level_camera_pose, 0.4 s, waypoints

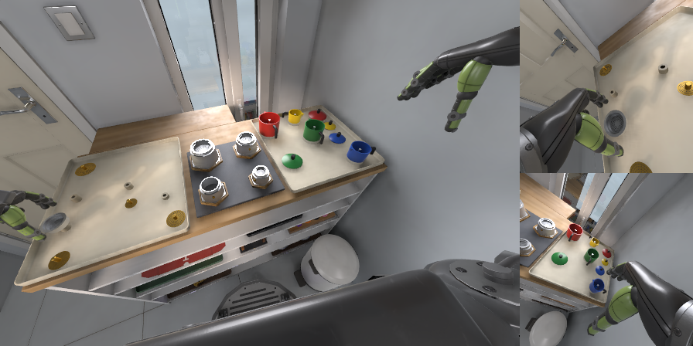R 335 186 322, 0 100 0, -20 0 98, 96, tips 15 -12 123, 21 106 124, 4 106 125, -13 107 122, -28 104 102. L -567 428 196, 1 100 2, 49 1 -87, 87, tips 15 4 125, 24 -98 125, 6 -98 125, -10 -40 66, -21 -39 59. Base. Camera 499, 0 77 64, 100 0 0
R584546331500600500480500598096t500500500i500500500m500500500r500500500l500500500 L358607299501600502549501413087t500500500i500500500m500500500r500500500l500500500 B500500500

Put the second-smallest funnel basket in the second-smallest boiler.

L358612300501600502549501413054t500483500i500517500m500519500
